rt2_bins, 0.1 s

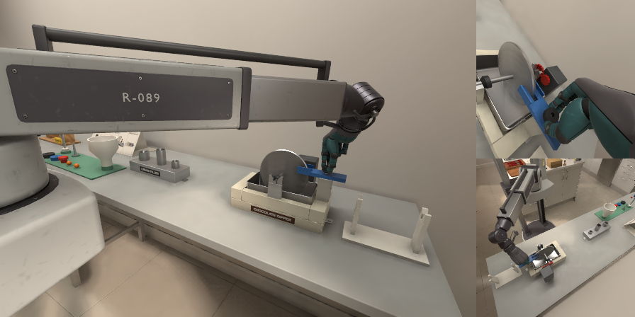R 633 -426 185, 0 0 -100, 96 28 0, 23, tips 16 24 122, 23 62 123, 6 61 123, -8 28 64, -17 31 56. Base. Camera -76 -400 416, 89 34 -31, 36 -93 3

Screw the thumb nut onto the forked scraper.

0 128 128 128 128 128 128 233 127 128 128 128 128 128 128 128 128 128 128 128 128 128 128 128 128 128
